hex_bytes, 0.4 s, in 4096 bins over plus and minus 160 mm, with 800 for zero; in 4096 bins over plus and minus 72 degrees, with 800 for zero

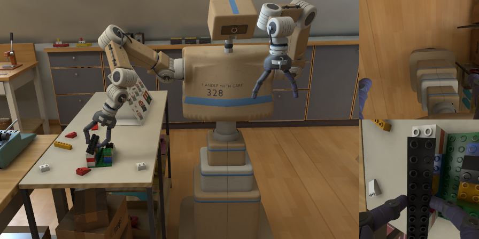R -368 587 1216, -49 87 -4, 87 49 8, 25, tips 0 -21 145, 0 20 145. L 331 373 1132, 0 100 0, -100 0 3, 126, tips 0 75 146, 0 -74 147. Base. Camera 666, -1 38 93, 100 3 0

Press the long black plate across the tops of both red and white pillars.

7FC7EF7ED8118047FEECE8008008008008008007FF8057FF800800800000800800800800800800800800800
